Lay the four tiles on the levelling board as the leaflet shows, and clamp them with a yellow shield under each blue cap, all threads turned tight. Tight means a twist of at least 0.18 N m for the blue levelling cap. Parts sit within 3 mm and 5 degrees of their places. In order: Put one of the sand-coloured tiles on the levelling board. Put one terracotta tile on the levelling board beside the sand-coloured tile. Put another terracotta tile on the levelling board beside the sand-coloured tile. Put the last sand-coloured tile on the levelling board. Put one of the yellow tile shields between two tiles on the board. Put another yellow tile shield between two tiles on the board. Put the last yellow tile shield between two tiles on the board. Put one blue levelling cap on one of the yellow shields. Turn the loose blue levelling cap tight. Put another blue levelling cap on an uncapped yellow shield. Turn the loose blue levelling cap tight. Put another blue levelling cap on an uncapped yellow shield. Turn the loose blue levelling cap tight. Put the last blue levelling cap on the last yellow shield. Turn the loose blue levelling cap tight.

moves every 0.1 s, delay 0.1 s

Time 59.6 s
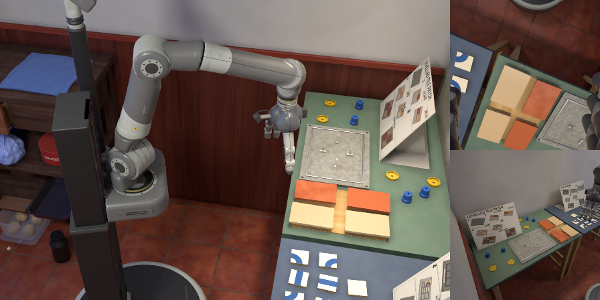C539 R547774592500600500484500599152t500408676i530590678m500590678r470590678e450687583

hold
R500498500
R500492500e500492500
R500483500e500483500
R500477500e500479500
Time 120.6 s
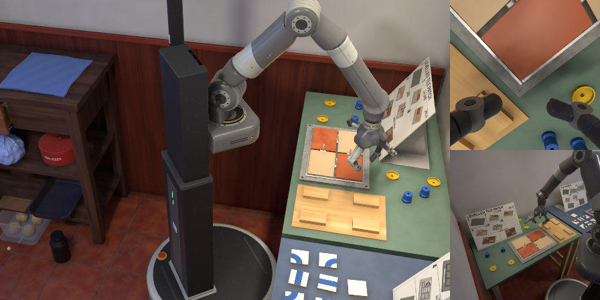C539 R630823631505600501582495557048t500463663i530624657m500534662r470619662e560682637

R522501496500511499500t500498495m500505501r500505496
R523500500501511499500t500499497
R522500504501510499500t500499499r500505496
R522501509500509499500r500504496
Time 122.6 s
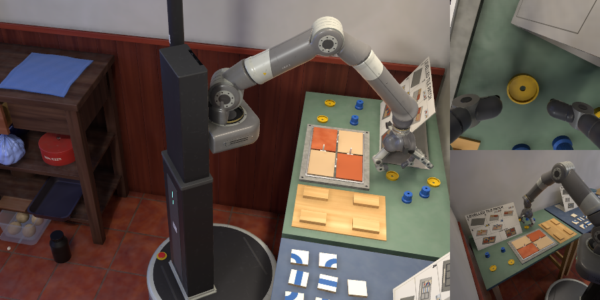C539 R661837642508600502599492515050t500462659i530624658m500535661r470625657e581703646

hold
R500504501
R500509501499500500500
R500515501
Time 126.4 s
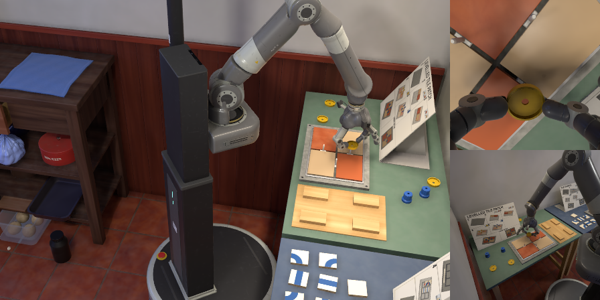C539 R625831670508600503590492543038t500469658i530596676m500530660r470595677e562682657

hold
hold
R501503501
R501506501
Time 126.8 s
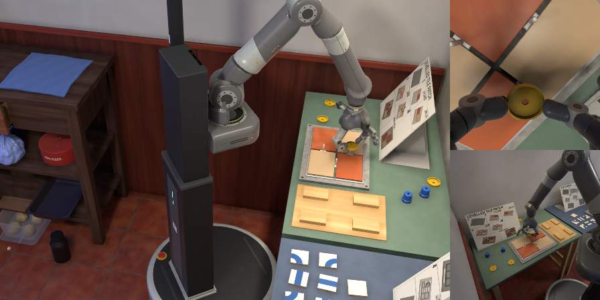C539 R624831670508600503590492543038t500469658i530595676m500530660r470595677e562682657

R500510501
R500513501
R500513500
R500512500
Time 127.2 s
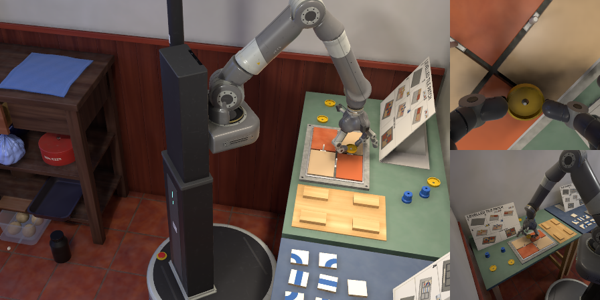C539 R624835671507600504590492543038t500469658i530595676m500530660r470595677e565685658

R500509500
R500507500
hold
hold
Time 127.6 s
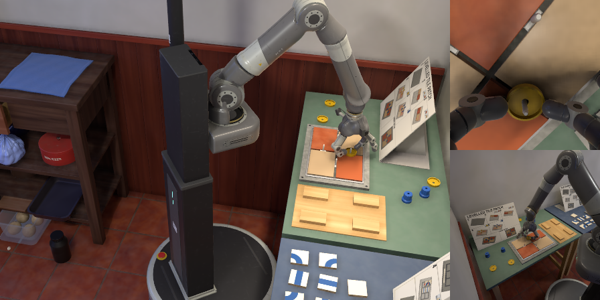C539 R625840671507600504590492543038t500469658i530595676m500530660r470595677e568687658

hold
hold
Rt500502500m500497499
Rt500501500m500499500
Rt500498500m500502500
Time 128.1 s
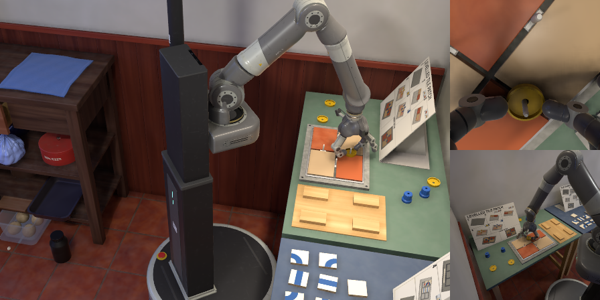C539 R625840671508600504590492543038t500469658i530595676m500530660r470595677e568687658

Rt500497500m500503500
Rt500495500m500505500
Rt500495501i500514492m500505501r500515492
Ri500517491r500520488
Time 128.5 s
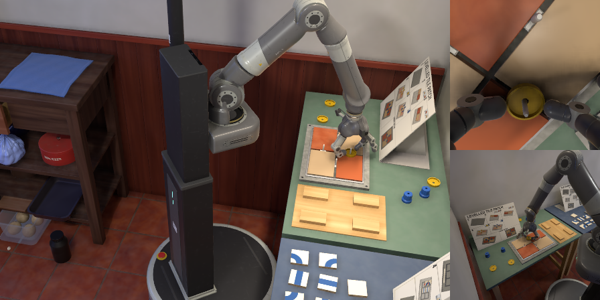C539 R625840671508600504590492543043t500466658i530595676m500532660r470595677e568687658

Ri500517490r500521487
R500496500i500515490r500516489
R500489500i500513490r500511491
R500478498500499500500r500507494
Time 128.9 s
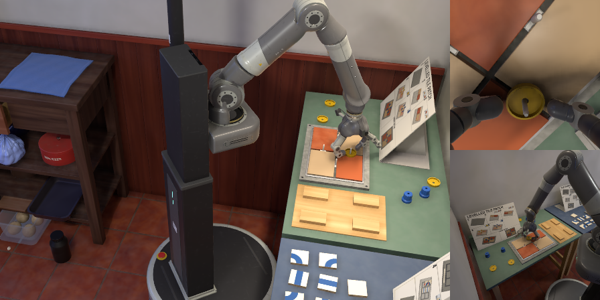C539 R625839671508600504590492543049t500463659i530614665m500536661r470617663e568687658

R502468495500497500500i500505495
R508468484500491499500
R516478467500481498500r500501499
R523489454500473498500i500501499
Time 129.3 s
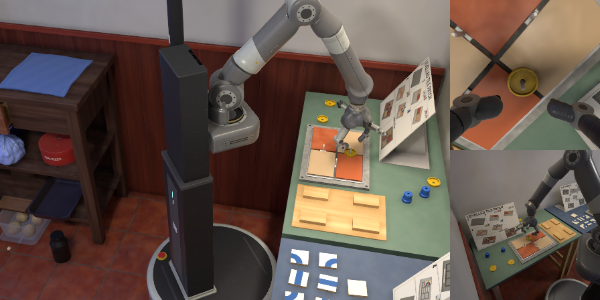C539 R626827668509600504586491549050t500463659i530623658m500536661r470624658e560681654

R526496448501470497500
R526499448501470496500i500501500
R525500448500470495500
R525500448500470494500
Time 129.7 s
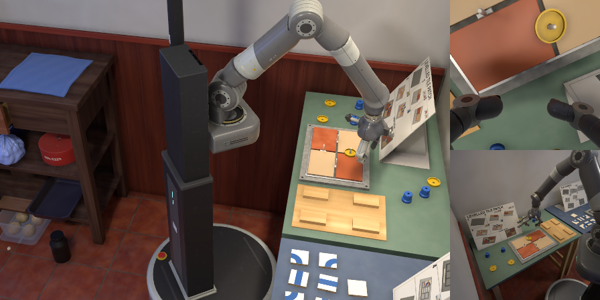C539 R637824646510599509556487582050t500463659i530625656m500536661r470624657e562684635

R526500448500470494500
R528500450499470494500
R531501454499471494500
R539501470499473494500
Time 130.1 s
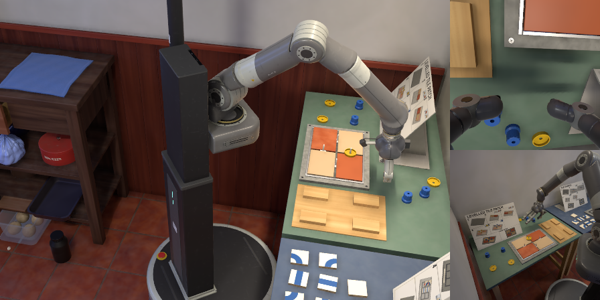C539 R649824623513598514512484598050t500463659i530625657m500536661r470624657e563694615

R550500494499477494500
R556500515499482495500
R557501526499486495500
R555502530499488496500
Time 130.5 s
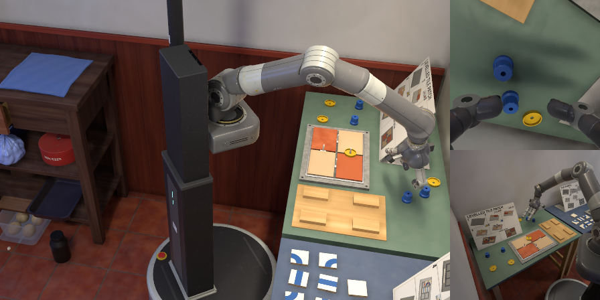C539 R670824618515597519475485596050t500463659i530625657m500536661r470624657e573710609

R552505530499489496500
R544512526499492496500
R532522519499495497500
R520525513
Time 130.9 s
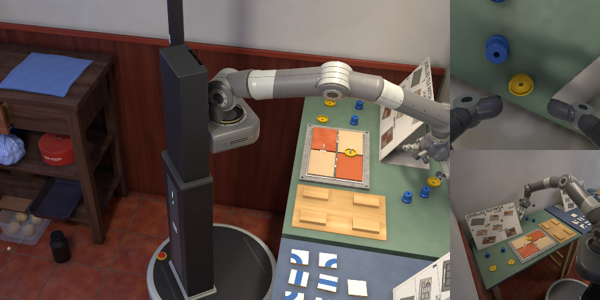C539 R692827630516597521459488590050t500463659i530625657m500536661r470624657e587728619

R511523508
R506515505
R502506502
hold
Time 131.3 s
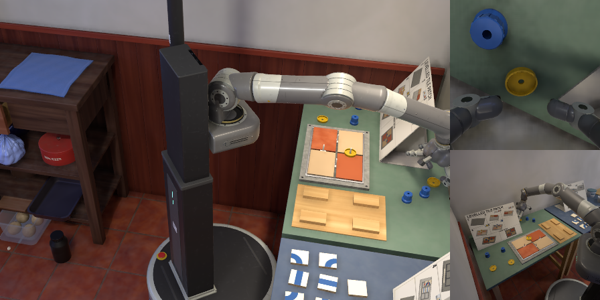C539 R698837634516596521457488589050t500463659i530625657m500536661r470624657e592740624

hold
R500505500
R500511500
R500517500
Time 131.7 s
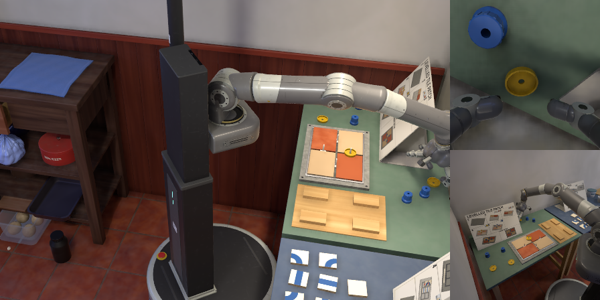C539 R698837634517596520457489590050t500463659i530625657m500536661r470624657e592740624

R499518500
R499515500500499500500
R500510500
R500505500
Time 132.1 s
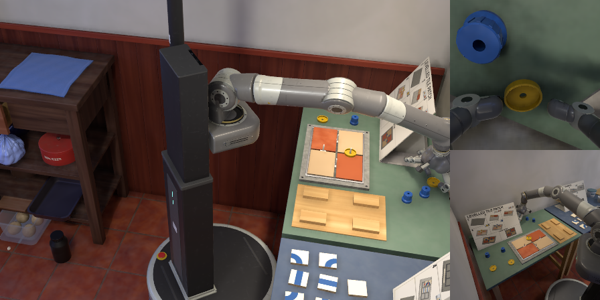C539 R698845634517596521456489589050t500463659i530625657m500536661r470624657e593745624

R500502500
Rt500499501
hold
Rt500503500m500496499
Rt500504500m500495499
Rt500504499m500495499
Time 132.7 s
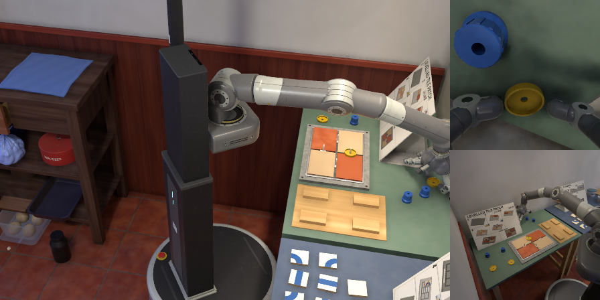C539 R698846634517596520456489589048t500464659i530625657m500535661r470624657e593746624

Rm500495499
Rt500506500m500495500
Rt500503500i500499501m500497499r500499501
R500499500t500504499i500496504m500496498r500494505
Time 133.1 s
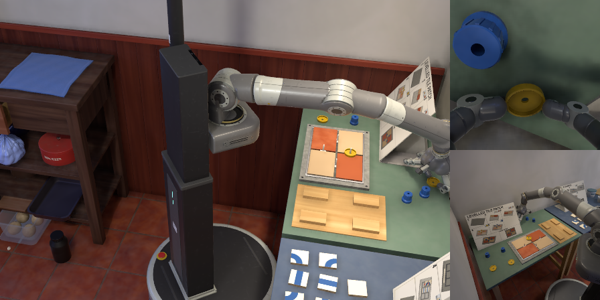C539 R698846634517596520456489589039t500468658i530625657m500530660r470624657e593746624

R498493499i500493506r500493506
R497484498t500504499i500491507m500494498r500492506
R495473496t500502499m500496498r500492506
R491467494i500495504r500492506
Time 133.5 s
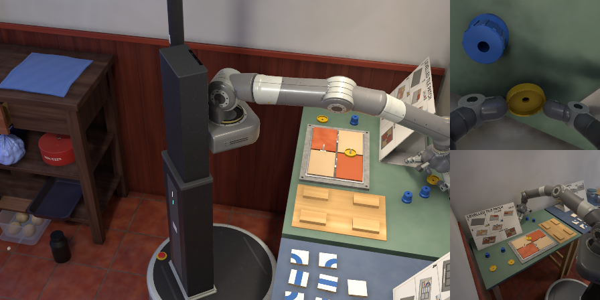C539 R697841633517596520456489589038t500469658i530617664m500530660r470617663e592743623

R481465485500501500500i500495503r500494504e482461480
R469469476e474457472
R457480471500501501500i500498501m500496499
R450493474500501501500i500498501
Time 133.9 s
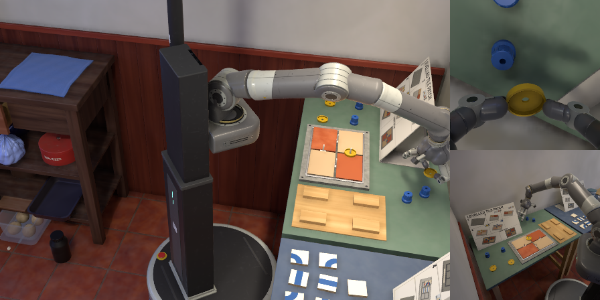C539 R687827625518596520457490590039t500469658i530611668m500530660r470610668e585726615

R448499491501502501500t500503499i500497502m500495498r500498501
R447500507i500495503r500497502
R447500520500501501500i500496503r500496502
R447500527500502501500i500495503m500494498r500496503
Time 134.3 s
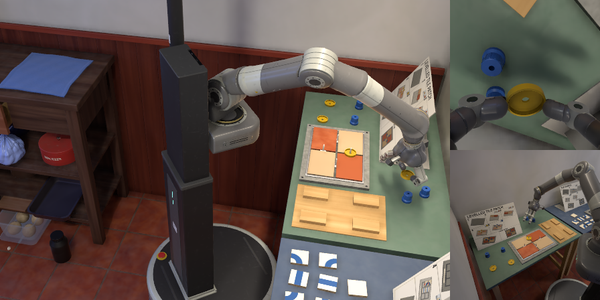C539 R663827623518596519460489591038t500469658i530608669m500530660r470607669e570708606

R447500530t500504499i500494503r500494503
R446500530500501501500i500494503m500493498r500494504
R447500530500502501500t500503499i500494503m500494498r500493504
R447500530501502501500t500504499
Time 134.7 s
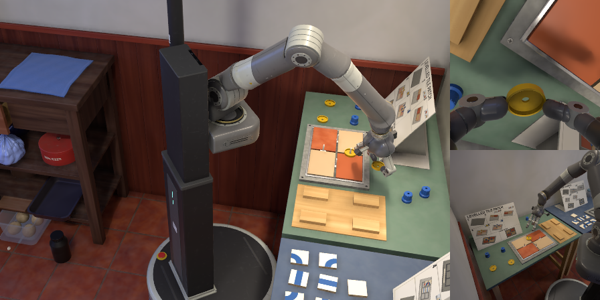C539 R640827636519596518462490592038t500469658i530601673m500530661r470601673e558692610

R448500529501502501500t500503499r500498501
R450500528
R456502526500501501500t500504499i500498501m500493497r500499500
R464505521t500503499m500494498r500498501
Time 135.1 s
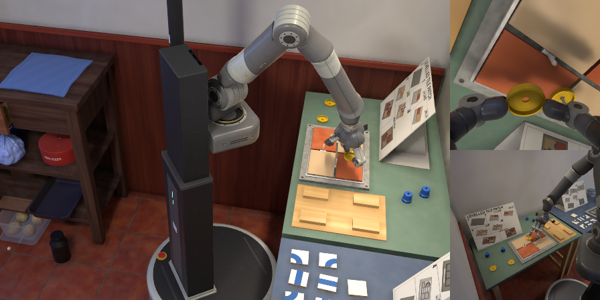C539 R617827649520596518465489593038t500469658i530598675m500530661r470598675e549681618

R477509513m500493497r500499500
R490512506501500501500t500502499i500501500m500495498r500501499
R497510502i500504498m500496498r500504498
Ri500508496r500508496
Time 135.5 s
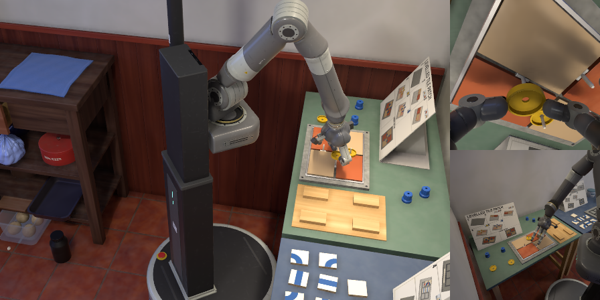C539 R608831654519596518466489593038t500469658i530598675m500530661r470597675e548678623

Ri500509495r500509495
Ri500508496r500508496
hold
R500503499i500503498r500504498
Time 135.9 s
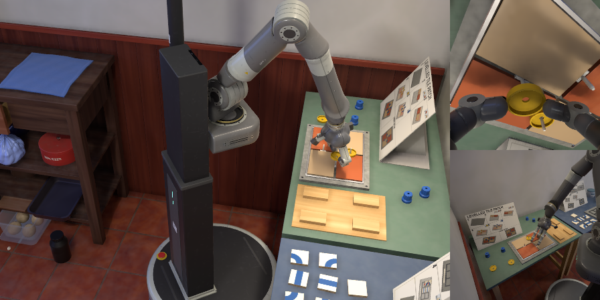C539 R608831654519596519466489593038t500469658i530608670m500530660r470607670e549679623

R500506500
R501509500
R500512500
R499514500
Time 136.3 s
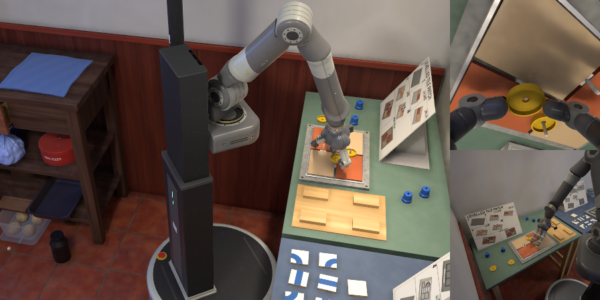C539 R608834654519596519466489593038t500469658i530609669m500530660r470610669e551681623

R500513500
R500511500
R500507500
R500504500
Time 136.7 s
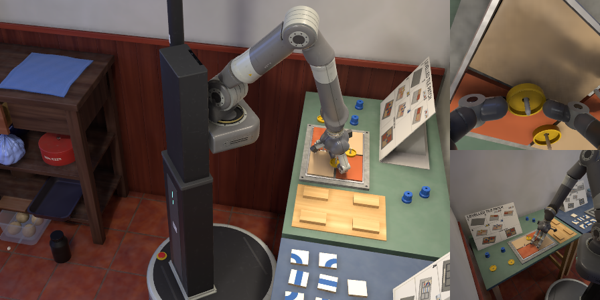C539 R608840653519596519466489593038t500469658i530609669m500530660r470610669e556684623

hold
hold
Ri500501499m500497499
Rt500501500m500499500
Rt500499500i500500501m500501500
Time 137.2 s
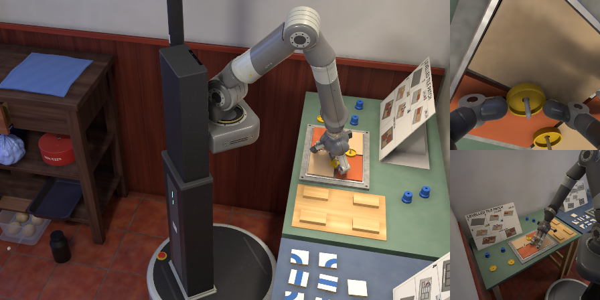C539 R608841654519596519466489593038t500469658i530609668m500530660r470610669e557684623

Rt500498500i500500501m500502500
Rt500496500i500499501m500503500
Rt500494501i500503497m500505501r500503498
Ri500504497m500504501r500509493
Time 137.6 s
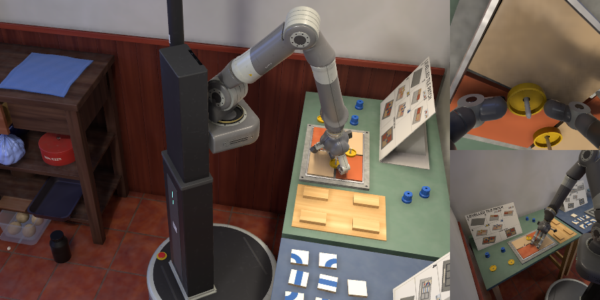C539 R608841654519596519466489593042t500467658i530610669m500532661r470610669e557684623

Ri500508494m500502501r500511491
R500499500t500498501i500516487r500510492
R500494500
R500487500
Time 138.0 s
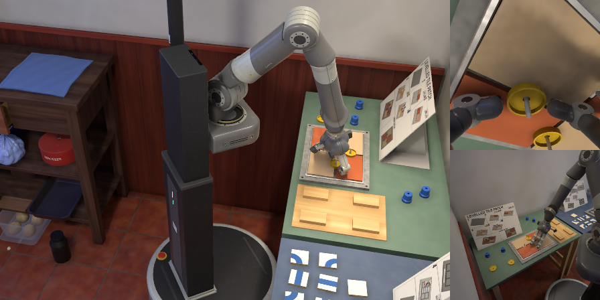C539 R608840654519596519466489593050t500463659i530613667m500536662r470620661e557684623

R499477502i500508493r500502498
R499469505499499500500i500505496r500502498
R499470521498496502500i500505496
R500478540497493503500
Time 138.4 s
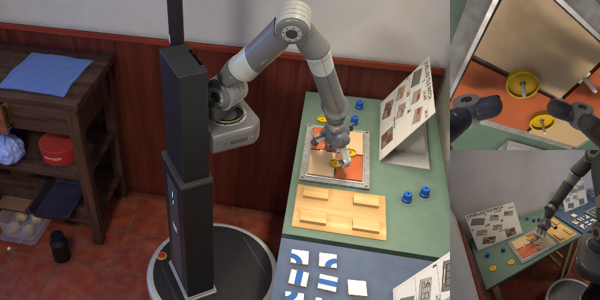C539 R608831654519597518465490593050t500462659i530622660m500535662r470623658e549678624

R501488552497491503500
R500496557496490504500r500501500
R500499558496489504500
R500500560496489504500
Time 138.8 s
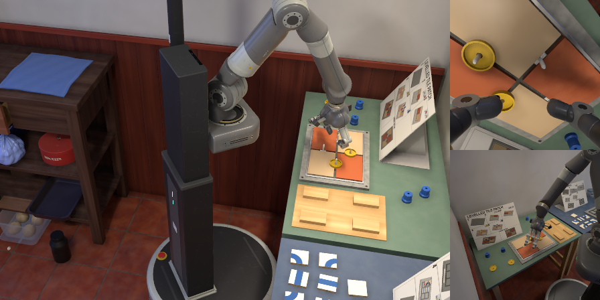C539 R608824675512598515454492589050t500462659i530623658m500535662r470625657e550675638

R500500560497489504500
R499500560497489504500
R499500560497489504500
R500500561498489504500
